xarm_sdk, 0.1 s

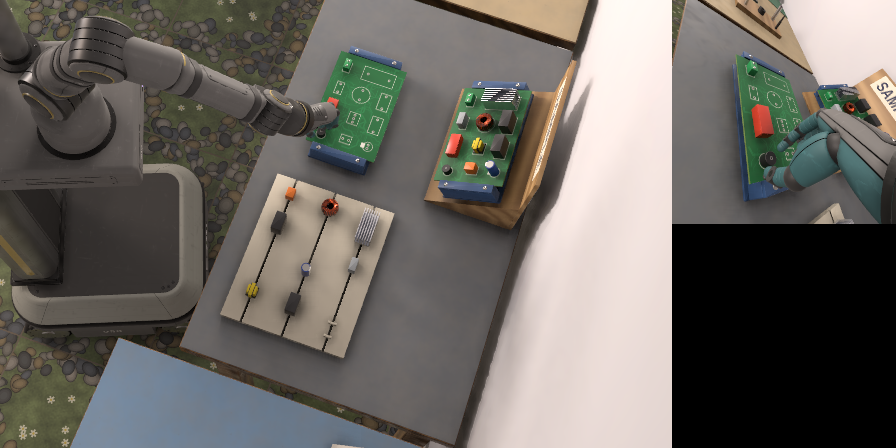R 524 -29 54, 2 1 -100, 92 38 3, 13, tips 12 21 104, 13 58 105, 5 36 58. Base. Camera 437 -818 1687, 6 34 -94, 100 -6 4
arm.set_servo_cartesian([524.3, -29.3, 53.8, 178.4, -0.1, 112.4])
arm.set_gripper_position(140)
arm.move_thumb(12.1, 21.0, 104.1)
arm.move_index(12.7, 57.6, 105.0)
arm.move_middle(5.4, 36.1, 57.8)
base.move(0.0, 0.0, 0.0)

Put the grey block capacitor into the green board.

arm.set_servo_cartesian([530.9, -64.8, 68.6, 178.4, -0.1, 108.9])
arm.set_gripper_position(144)
arm.move_thumb(12.2, 20.6, 104.2)
arm.move_index(12.7, 58.0, 105.0)
arm.move_middle(5.5, 36.2, 61.8)
base.move(0.1, 0.1, 0.0)
